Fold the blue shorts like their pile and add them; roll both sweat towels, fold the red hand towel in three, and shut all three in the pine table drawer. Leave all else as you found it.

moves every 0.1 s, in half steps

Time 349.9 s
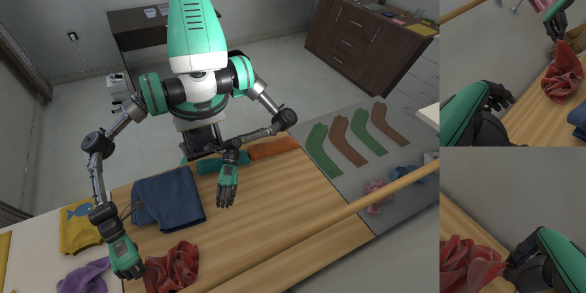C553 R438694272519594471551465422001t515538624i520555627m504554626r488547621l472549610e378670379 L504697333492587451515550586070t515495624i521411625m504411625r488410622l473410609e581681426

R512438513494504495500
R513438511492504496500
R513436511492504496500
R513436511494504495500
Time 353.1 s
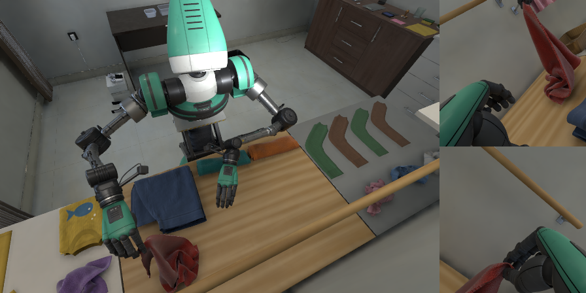C553 R447653279525585454541447425001t516539624i523556627m504554627r488547621l472549610e377663377 L504697333492587451515550586070t515495624i521411625m504411625r488410622l473410609e581681426

hold
hold
hold
hold
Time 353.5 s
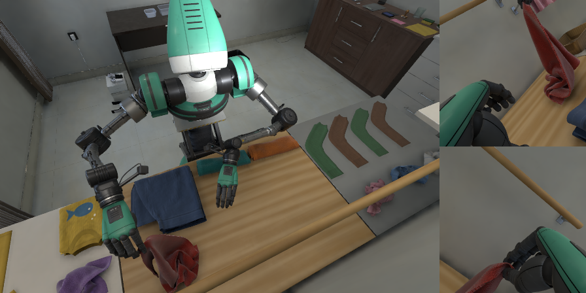C553 R447653279525585454541447425001t516539624i523556627m504554627r488547621l472549610e377663377 L504697333492587451515550586070t515495624i521411625m504411625r488410622l473410609e581681426

hold
hold
hold
hold
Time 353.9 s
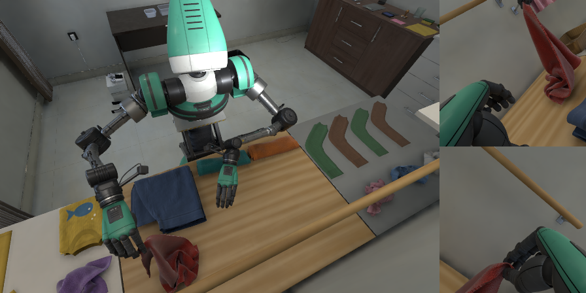C553 R447653279525585454541447425001t516539624i523556627m504554627r488547621l472549610e377663377 L504697333492587451515550586070t515495624i521411625m504411625r488410622l473410609e581681426

hold
R501482502499498498500 L511496502500502503500t500503500i500497500m500497500r500497500l499496498
R504462505495492496500e497490500 L524494505498506507500t500505500i500495500m500495500r500495500l499494498
R504440509492488493500e499484496 L539490509497508510500
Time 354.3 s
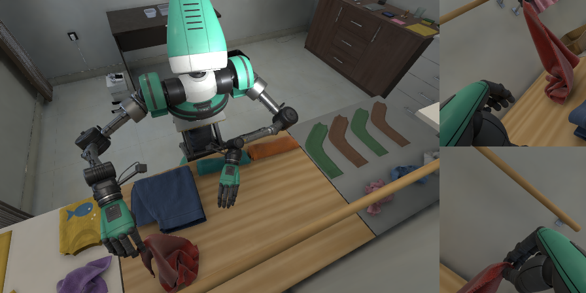C553 R448649279528584453542446427001t516539624i523556627m504554627r488547621l472549610e377662377 L507697333489586451515550585075t515498624i521408625m504408625r488407622l473409608e584681429

R507426512492484493500 L550486510497510510500
R508418511491482492500 L556484511497510512500l500498499
R508418511490482490500 L553484511497512512500
R507422510490482490500 L550486510497512512500
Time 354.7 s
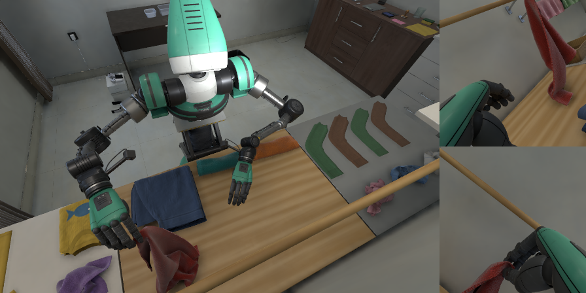C553 R450633281538579452547439436001t517539624i523556627m504554627r488547621l472549610e379659374 L517694336478584450517553583079t515500624i521406625m504406625r488405622l473406607e592677439

R507424510490482493500 L550486510497512512500
R508428511490482493500 L549488509497510512500
R508430511491482492500 L548486507497510512500
R508436511491482492500 L544486510499512513500
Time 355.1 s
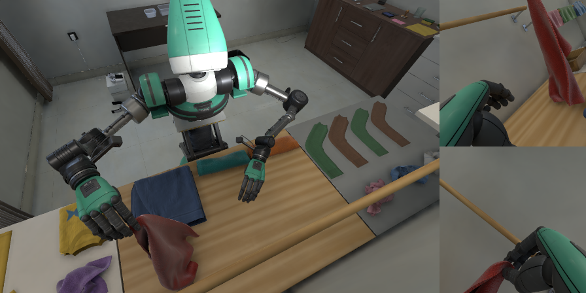C553 R452617283549574453551432447001t517539624i523556627m504554627r488547621l472549610e384657370 L527691337467580450519557580080t515500624i521406625m504406625r488405622l473407608e598671449

R508440511490482490500 L542488509499512513500
R508446511490482490500 L538488507497512512500e517444523
R507452510491482492500 L535488507497510512500
R506460508492486493500 L532486506499504513500
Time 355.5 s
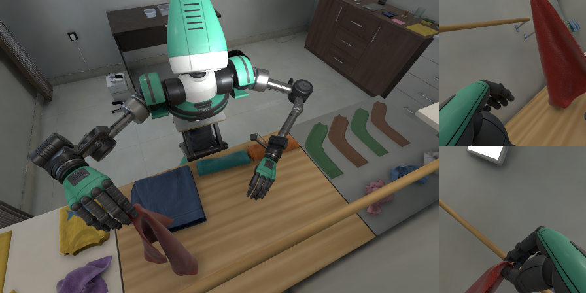C553 R454606286560567456553426459001t517539624i523556627m504554627r488547621l472549610e389654367 L534688339456576452520560577080t515500624i521406625m504406625r488405622l473407608e601659454

R506470508495488494500 L526490505502500513500e504468512
R507472510496490495500e511488492 L522492506503496515500e503490515
R507470510498490494500 L522492506506492518500
R508462511498492494500 L522484506505488521500e504498522
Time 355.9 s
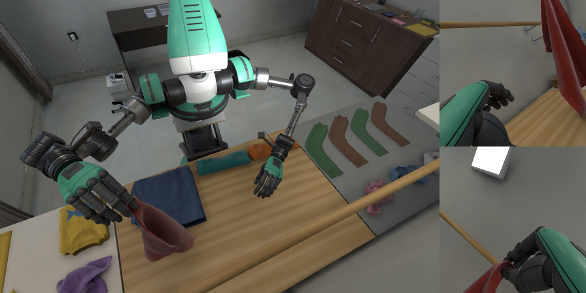C553 R456599288566563459553422466001t517539624i523556627m504554627r488547621l472549610e392651365 L540686340449571452511561579080t515500624i521406625m504406625r488405622l473407608e603655457

R508470511498492494500 L520492510509486523500e501522522
R507466510496490495500 L520490507509484523500
R508468507498490494500 L522492506509484523500
R508468507499490496500 L522490503508484521500
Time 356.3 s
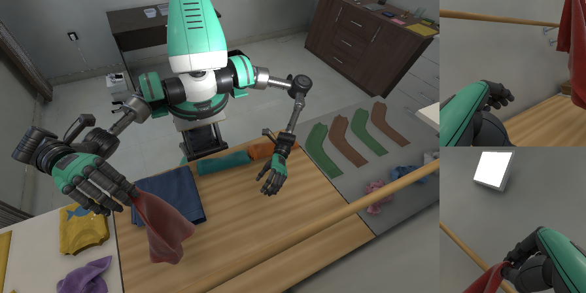C553 R458592290571560463552420470001t517539624i523557627m504554627r488547621l472549610e396648363 L544684342443566451493556583080t515500624i521406625m504406625r488405622l473407608e602661462

R508468507499490496500 L521490505508486521500
R507470510498492494500 L519490506508486524500
R507470510498492494500 L518490507508486524500
R506470508498490494500 L518490507507484522500
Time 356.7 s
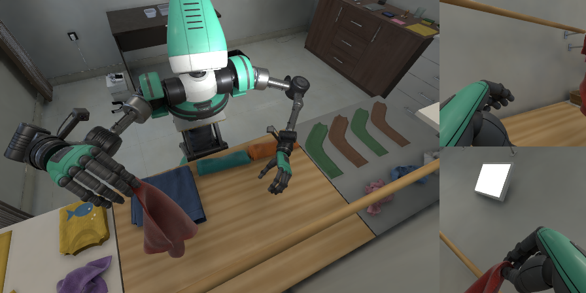C553 R459586291575557467551418475001t518540624i523557627m504554627r488547621l472549610e400644362 L548682342438559448475548584080t515500624i521406625m504406625r488405622l473407608e602665467

R508472507498490494500 L518490504508484521500
R509474508498490494500 L516490505509486523500
R507474510498490497500 L515490504508486524500
R507474510499492496500 L515490504507486522500e498508511
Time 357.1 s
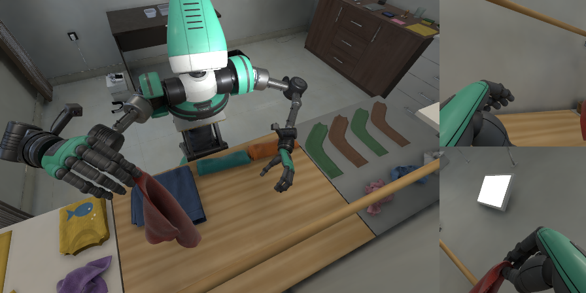C553 R461580293580554472550416480001t518540624i523557627m504554627r488547621l472549610e404640361 L552679343435552444459538583080t515500624i521406625m504406625r488405622l473407608e601669470

R509474508498492494500 L514490505508486521500
R509476508498490494500 L515490507508486521500
R507476510498490494500 L515492507508484521500
R509480508498490494500 L514490505507484522500
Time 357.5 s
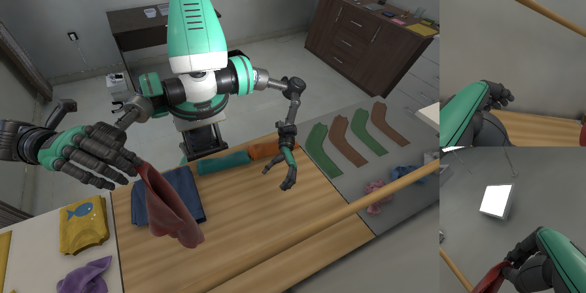C553 R463575295583550477547413484001t518540624i523557627m504554627r488547621l472549610e407636360 L555677344434545440445525579080t515500624i521406625m504406625r488405622l473407608e600670472

R510480510498490494500 L514490505507486522500
R510482510498492494500 L514490505508486521500
R510482510499492496500 L514490505509486523500
R511482512499490496500 L512490506509486523500
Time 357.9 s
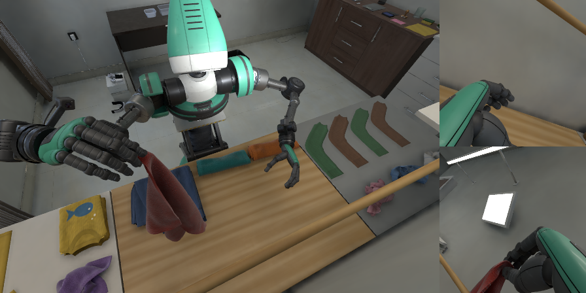C553 R465571297587547482545412488001t518540624i523557627m504554627r488547621l472549610e410634360 L558675345434537435433511574080t515500624i521406625m504406625r488405622l473407608e600672474

R512484513498490494500 L513490508508486521500
R511488512498490494500 L515488507508486521500
R514490512498490494500 L514488505507486522500
R515490514498490494500 L514488505507484522500e502494503
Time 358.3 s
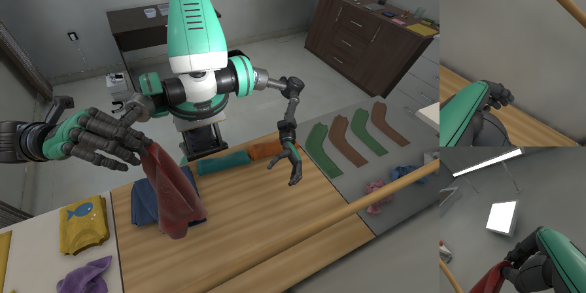C553 R468568300590543488542410492001t518540624i523557627m504554627r488547621l472549610e413632360 L561672346435530430426495567080t515500624i521406625m504406625r488405622l473407608e599672475

R515492514498492494500 L515488507508484521500e502492503
R515492514499492496500 L516486508508486521500
R516492515499490496500 L514486509508486521500
R517496517498488494500 L516486508508488521500
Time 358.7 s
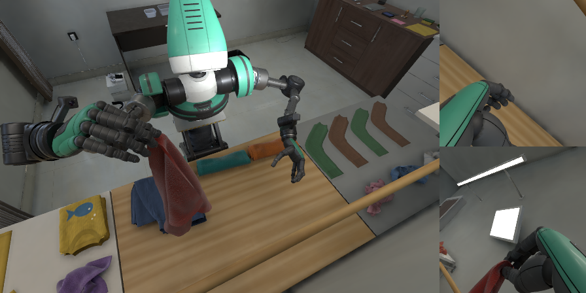C553 R472567303592540494539408496001t518540624i523557627m504554627r488547621l472549610e416632359 L564670347439525425421479557080t515500624i521406625m504406625r488405622l473407608e600670476

R519498519498488494500 L516484505505492516500
R521500519498486497500 L518484507498496511500
R528500521499482498500 L519484509495502506500
R535500527502480499500 L522482509493506500500
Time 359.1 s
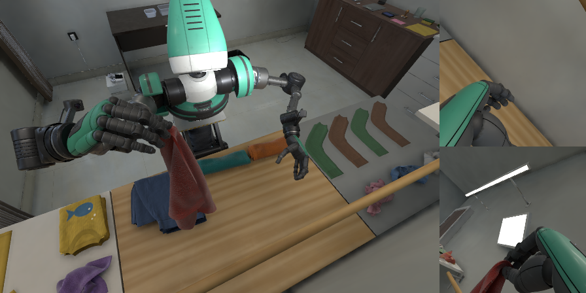C553 R477567307593537503537407501001t518540624i523557628m504554627r488547621l472549610e420632359 L568666348439519423421471554080t515500624i521406625m504406625r488405622l473407608e601666479

R538500532502480499500 L522482509492508499500
R542502534502480499500 L520480510492508499500
R549500536500480497500 L519478509492508499500
R554502540499480498500 L520478510490508497500
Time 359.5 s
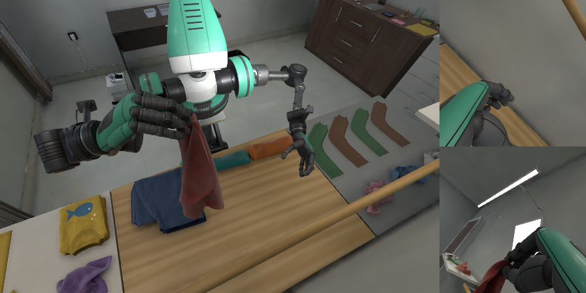C553 R486567315592536517535407506001t519540624i523557628m504554626r488547621l472549610e426633358 L572662350435515425424475560080t515500624i521406625m504406625r488405622l473407608e601657484

R556502543500480500500e530506500 L521478512489508498500
R559502546502480499500e529508499 L521478512490508500500
R561504549500480497500t501533483 L520478510492508499500
R566506549500480497500 L518478511492508499500
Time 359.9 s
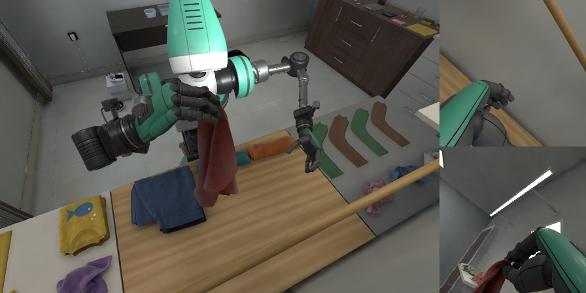C553 R498568325589535530534406511000t519540624i523557628m504554626r488547621l472549610e432635358 L576657353431511428428480567080t515500624i521406625m504406625r488405622l473407608e601643487

R567506550500478497500 L521476512492508499500
R564506550500480500500 L521476512492508499500
R559508546500482500500 L518478511492506499500
R548508539502486499500 L514482509493504500500
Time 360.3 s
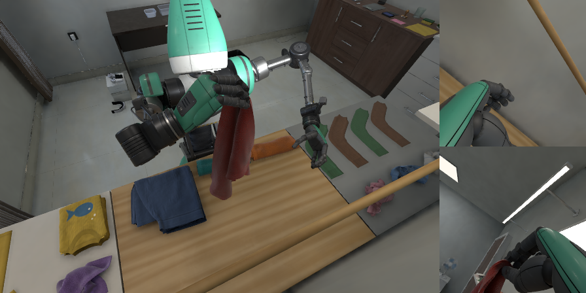C553 R512569335583535543531406516000t519540624i523558628m504554626r488547621l472549610e442636359 L580652355427507432432485571080t515500624i521406625m504406625r488405622l473407608e598632488

R535506527502490499500 L510486507496504501500
R522502516499494498500 L507492502497504500500
R509500508499496498500
hold
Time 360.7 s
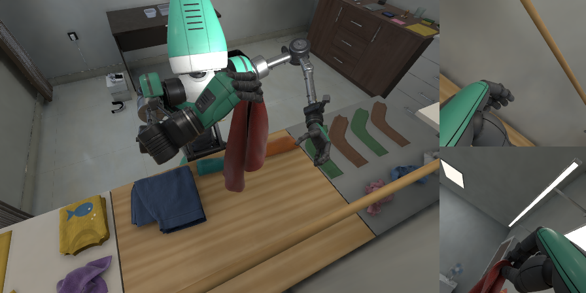C553 R517570340581534547529406517000t519540624i523558628m504554626r488547621l472549610e446637360 L582650356426505433433487573080t515500624i521406625m504406625r488405622l473407608e597629488

hold
R500498500
hold
hold
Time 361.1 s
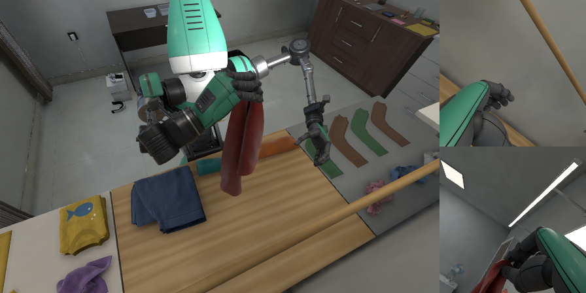C553 R517570340581534548529406517000t519540624i523558628m504554626r488547621l472549610e446637360 L582650356426505433433487573080t515500624i521406625m504406625r488405622l473407608e598629488

L500498503
hold
hold
hold
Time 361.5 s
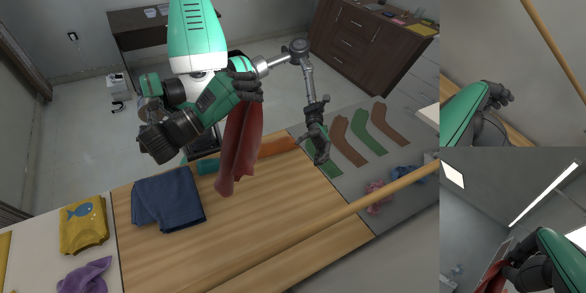C553 R517570340581534548529406517000t519540624i523558628m504554626r488547621l472549610e446637360 L582650356426505433433487573080t515500624i521406625m504406625r488405622l473407608e597629488

hold
hold
hold
hold
